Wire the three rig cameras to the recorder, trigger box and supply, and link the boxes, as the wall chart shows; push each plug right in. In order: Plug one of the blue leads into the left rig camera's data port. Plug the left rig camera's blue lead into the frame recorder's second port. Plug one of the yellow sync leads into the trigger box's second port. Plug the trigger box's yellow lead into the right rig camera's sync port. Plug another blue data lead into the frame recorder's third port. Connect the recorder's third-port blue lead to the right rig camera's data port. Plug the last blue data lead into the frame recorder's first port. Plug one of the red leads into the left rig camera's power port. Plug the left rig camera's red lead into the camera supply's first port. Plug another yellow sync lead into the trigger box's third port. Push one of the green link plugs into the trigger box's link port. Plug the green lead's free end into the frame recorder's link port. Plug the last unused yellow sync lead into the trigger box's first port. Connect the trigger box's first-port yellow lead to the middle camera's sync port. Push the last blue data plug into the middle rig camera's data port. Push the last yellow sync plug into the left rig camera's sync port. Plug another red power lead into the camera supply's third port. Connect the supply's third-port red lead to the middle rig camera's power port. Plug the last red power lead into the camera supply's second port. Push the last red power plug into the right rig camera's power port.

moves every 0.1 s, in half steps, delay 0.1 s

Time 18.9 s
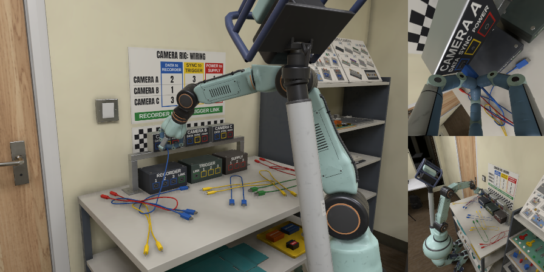C512 R461571532458580543555560442002t500493630i509505632m492504633e565507466

R496504502
R497502505
R496498507
R496498507
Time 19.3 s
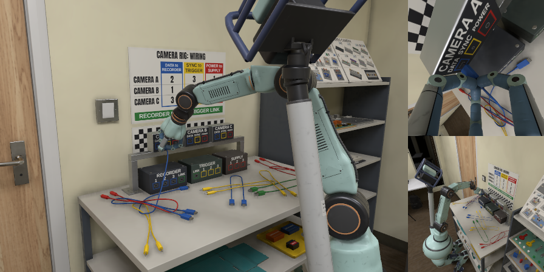C512 R461572532458580543555560442001t500494630i509505632m492504633e565507466

hold
R497500505
hold
hold
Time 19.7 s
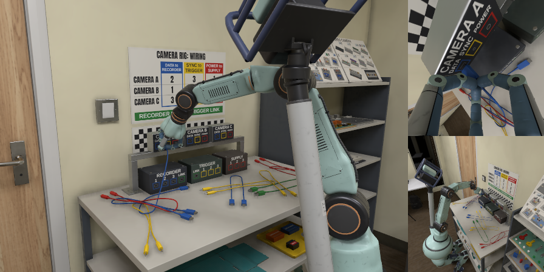C512 R461571532458580543555560442002t500494630i509505633m492505633e564508466

R494500506t500502499i492495494m508495494
R492500509t500503499i491494494m509494493
R491500511i490494493
R489500512m510494492
R488502514
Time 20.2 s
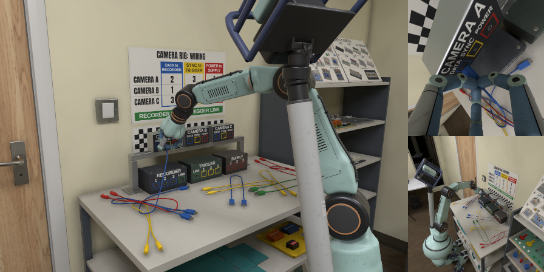C512 R460571533458580543555560442002t500495630i509506633m491505633e564508467

R487502515
hold
Rt500502499
hold
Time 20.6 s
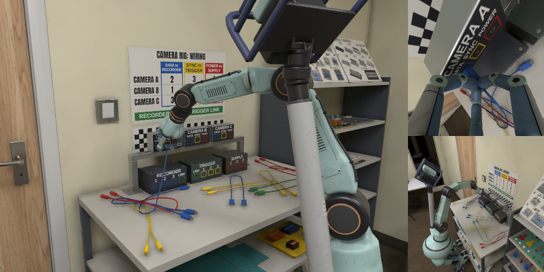C512 R459571534458580543555560442002t500495630i509507632m491506633e563509467

hold
R495502504
R499502502
R501502498
R503502495
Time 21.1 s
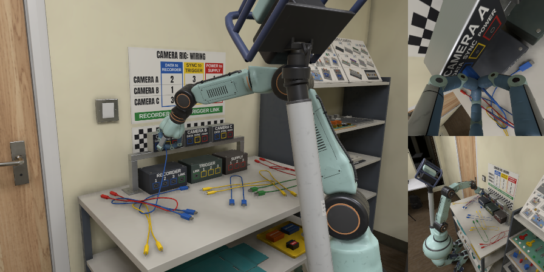C512 R460571534458580543555560442001t500495630i509507632m491506633e563508467

R503502495t500499500i494496495m507496495
R503502495t500493502i501500498m500501498
R503498495t500490502i505503499m495504499
R504494493t500490502i506504500m493505500
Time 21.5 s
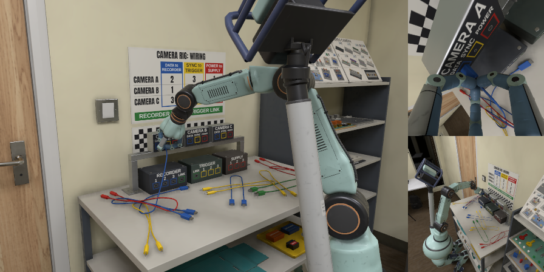C512 R460572533458580543555560442004t500490631i509505632m491504632e564508467

R506488494m494504501
R508480493t500498501m497502501
R507474492
R507472492
